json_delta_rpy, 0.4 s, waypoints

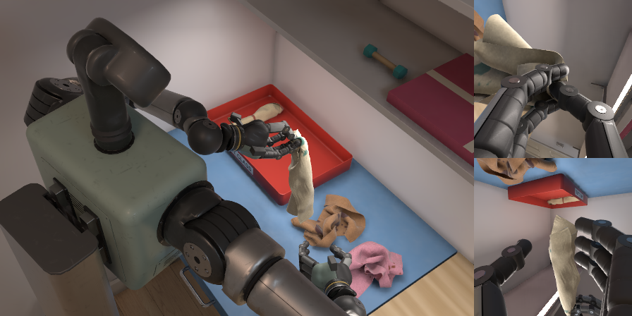R 410 -240 214, 60 70 -39, -77 63 -5, 50, tips 0 -34 145, 23 33 147, 0 33 147, -23 33 147. L 486 -60 429, 85 -37 -38, 34 -15 93, 0, tips 0 5 145, 23 7 143, 0 -13 148, -23 6 143. Base. Camera -284 -606 1349, 50 47 -73, 69 -73 1

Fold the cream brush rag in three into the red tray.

{"right": {"position": {"x": 7.8, "y": 28.1, "z": 5.0}, "rotation": {"roll": 3.3, "pitch": -2.0, "yaw": -11.8}, "grip": 0.40, "thumb": {"thumb_x": 0.0, "thumb_y": 0.5, "thumb_z": 0.0}, "index": {"index_x": 0.0, "index_y": 0.2, "index_z": 0.0}, "middle": {"middle_x": 0.0, "middle_y": -0.7, "middle_z": 0.0}, "ring": {"ring_x": 0.0, "ring_y": 0.1, "ring_z": 0.0}}, "left": {"position": {"x": 0.0, "y": -0.3, "z": 0.4}, "rotation": {"roll": 0.1, "pitch": 0.1, "yaw": 10.7}, "thumb": {"thumb_x": 0.0, "thumb_y": -14.8, "thumb_z": -8.3}, "middle": {"middle_x": 0.0, "middle_y": 13.7, "middle_z": -4.8}, "ring": {"ring_x": 0.0, "ring_y": 0.9, "ring_z": -0.1}}, "base": {"forward": -0.1, "left": -0.1, "turn_left": 0.0}}
